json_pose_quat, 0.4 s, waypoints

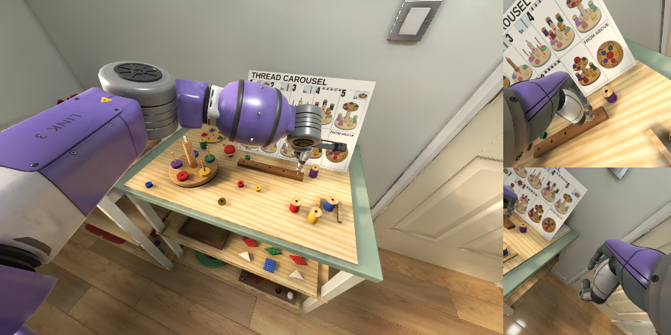R 534 -345 231, 0 0 -100, 99 17 0, 12, tips 17 28 106, 18 66 108, 6 43 74, -10 40 66. L 625 14 67, 1 0 -100, -100 0 -1, 0, tips 15 -34 124, 17 -51 126, 7 -44 71, -10 -40 63. Base. Head 20 43. Camera 190 28 436, 69 24 -68, 33 -94 0
{"right": {"position": [0.534, -0.345, 0.231], "rotation": [0.001, -0.644, -0.765, 0.002], "gripper": 0.012, "thumb": [0.017, 0.028, 0.106], "index": [0.018, 0.066, 0.108], "middle": [0.006, 0.043, 0.074], "ring": [-0.010, 0.040, 0.066]}, "left": {"position": [0.625, 0.014, 0.067], "rotation": [0.002, -0.707, 0.707, -0.003], "gripper": 0.000, "thumb": [0.015, -0.034, 0.124], "index": [0.017, -0.051, 0.126], "middle": [0.007, -0.044, 0.071], "ring": [-0.010, -0.040, 0.063]}, "base": [0.000, 0.000, 0.000], "head": [0.341, 0.754]}

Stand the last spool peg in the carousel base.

{"right": {"thumb": [0.017, 0.027, 0.106], "index": [0.017, 0.066, 0.108]}, "left": {"position": [0.622, 0.016, 0.100], "rotation": [0.002, -0.720, 0.694, -0.003], "thumb": [0.015, -0.038, 0.123], "index": [0.016, -0.052, 0.125]}}
